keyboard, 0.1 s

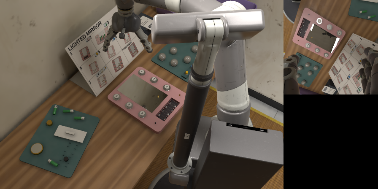R -62 912 907, 0 100 0, -98 0 20, 152, tips 0 -92 176, 30 90 178, 0 90 178, -30 90 178. Base. Camera 1270, 0 81 58, 100 0 0

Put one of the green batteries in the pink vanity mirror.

B 1 0 3.5
